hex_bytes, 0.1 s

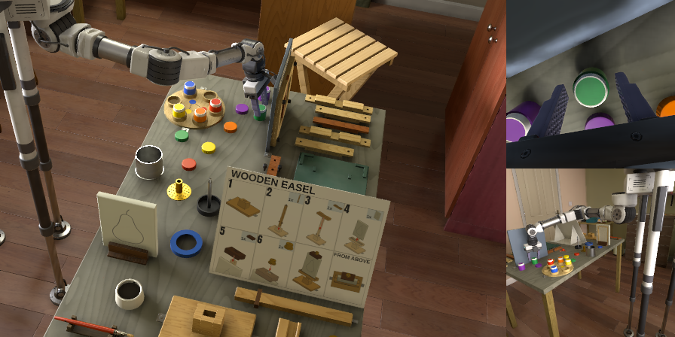R 143 1405 1699, 23 97 -10, -40 0 -92, 56. Base. Camera 1452, 6 71 71, 100 -8 0

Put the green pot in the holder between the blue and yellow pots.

7EB7F88337F77FF81CA91800800800
